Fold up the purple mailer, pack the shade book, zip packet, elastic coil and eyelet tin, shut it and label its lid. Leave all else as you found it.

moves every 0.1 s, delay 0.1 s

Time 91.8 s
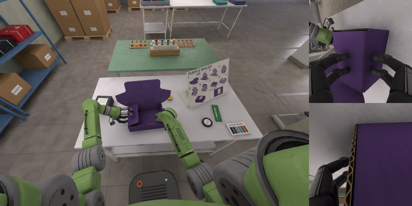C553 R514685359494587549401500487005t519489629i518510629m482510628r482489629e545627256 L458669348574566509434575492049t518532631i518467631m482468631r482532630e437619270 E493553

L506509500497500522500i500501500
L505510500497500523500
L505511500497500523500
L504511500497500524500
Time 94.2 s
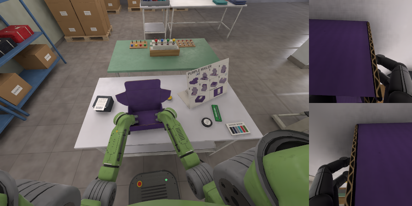C553 R513685359493587549401499487005t519489629i518511629m482510628r482489629e544627256 L454683351494587549401501487021t518517627i518480629m482484627r482515627e449631244 E493553

L498498499i500512494m500507496r500494496
L498497500t500498500m500508496r500493496
Rt500501499r500505497 L498497500i500512494r500492496
L498497500t500497499i500512493m500509495r500492495
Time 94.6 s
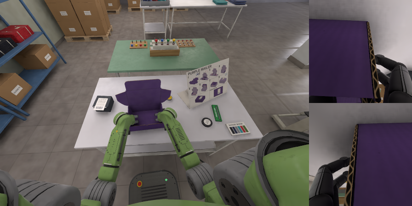C553 R513685359493587549401499487005t519489629i518511629m482511628r482489629e544627256 L454683351494587549401500487018t518516627i518482628m482485627r482515627e449631243 E493553

Li500512493r500491495
Li500513493m500510495r500490495
Rt500502499 Lt500497498m500510494r500490494
L498499500i500513492m500510494r500489494
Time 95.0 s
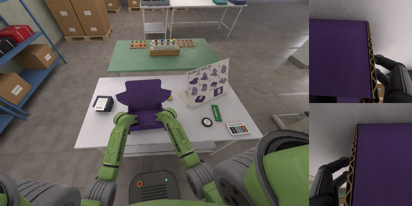C553 R513685359493587549401499487006t519489629i518511629m482511628r482489629e544627256 L454683351494587549401500487015t518515626i518484628m482486627r482514627e449631244 E493553

Lt500496498i500513492m500511493r500489493
Lr500488493
Lt500496498i500513492m500512493
Lt500495497i500513491m500512492r500487492
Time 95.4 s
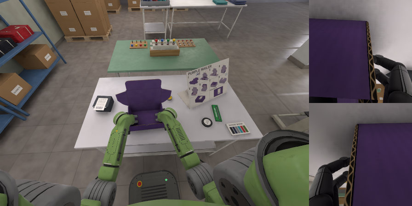C553 R514685359493587549401499487006t519489629i518511629m482511628r482489629e544627256 L454683351494587549401500487013t518514626i518485628m482487627r482513626e449631244 E493553

Li500514491m500513492
Lm500513491r500486491
Lt501494497i500514490m500513491
Li500514490m500514490r500485491
